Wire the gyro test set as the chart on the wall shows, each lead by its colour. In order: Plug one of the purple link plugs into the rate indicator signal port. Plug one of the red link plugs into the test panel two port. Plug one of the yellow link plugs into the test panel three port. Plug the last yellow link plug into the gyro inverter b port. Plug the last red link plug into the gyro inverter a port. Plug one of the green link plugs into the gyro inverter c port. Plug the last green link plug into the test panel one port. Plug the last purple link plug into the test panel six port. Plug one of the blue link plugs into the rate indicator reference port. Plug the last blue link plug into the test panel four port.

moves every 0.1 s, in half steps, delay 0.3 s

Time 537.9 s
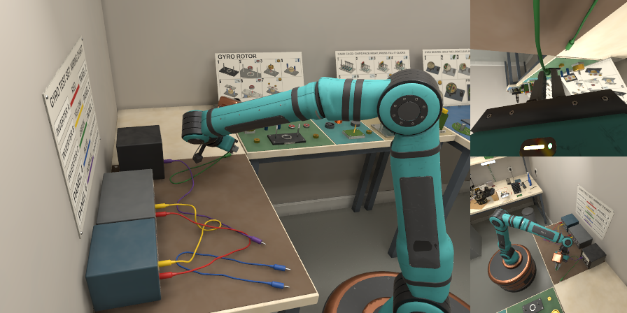C531 R504646507543563565416501554012

R466474422494414501500
R467476418494414501500
R466476410494414501500
R468476404494414501500
R466476396496414502500
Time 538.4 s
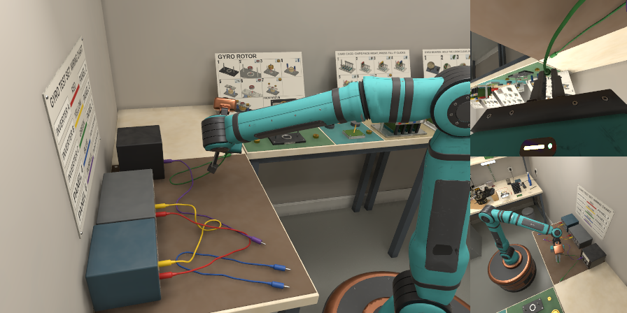C531 R498642494503565576400503502012

R467476387496414502500
R466476377496414502500
R466476363496414502500
R465476348495414504500
R466478335495416504500
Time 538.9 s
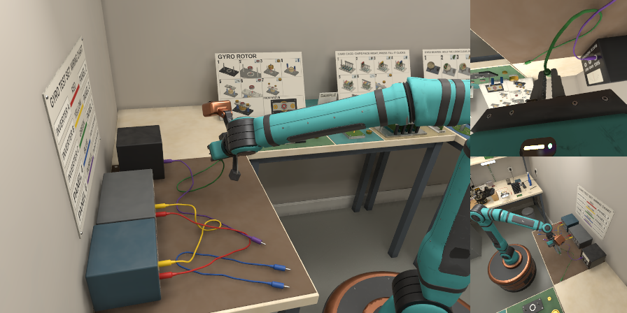C531 R492638476464567565414503449012

R466480328496418507500
R469486327497422505500
R471490331497426508500
R473494337497430508500
R474498342497436508500
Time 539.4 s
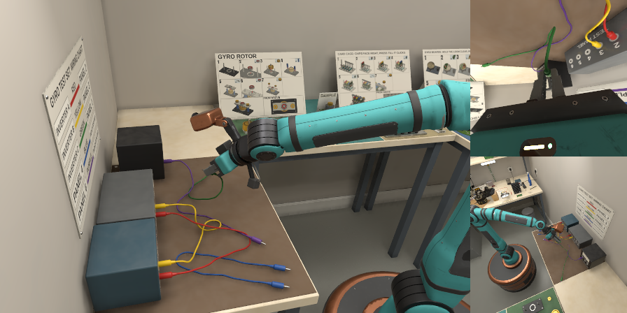C531 R484634444434568532457501410012

R475502348499440509500
R476506353499442509500
R478510359499446509500
R472518371497450508500
R467528387499458506500
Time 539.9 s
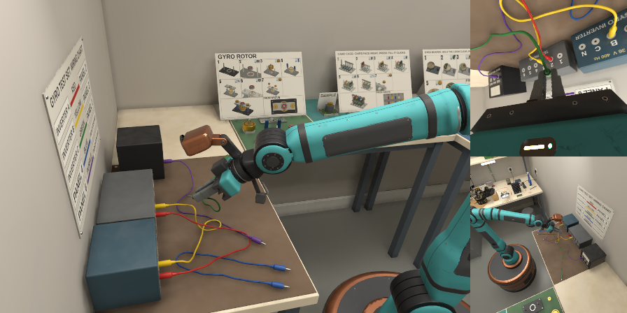C531 R479634414424564502497500400012

R459542418
R456552449498484503500
R463548472
R472538487
R484522495
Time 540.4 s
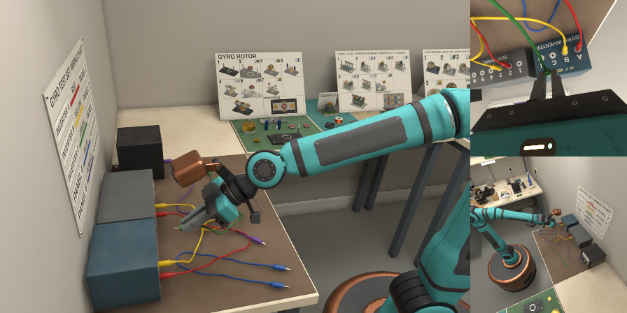C531 R474639396423562484521500402012

R492510497
hold
hold
hold
hold
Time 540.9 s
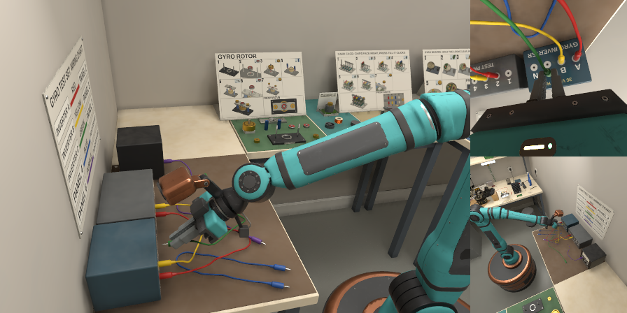C531 R469646393423561482523500403012

hold
hold
R502498501
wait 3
R499504502
R493514503500498500500
R492526502
R492532502
R496530502
R499524502
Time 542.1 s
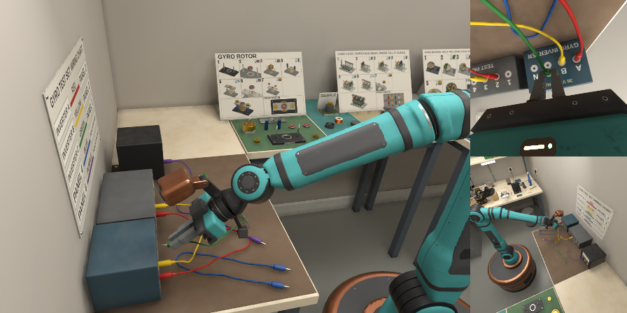C531 R468647394423561481523499403012

R500514500
R497506498
R492500497
R486498496
R483496497
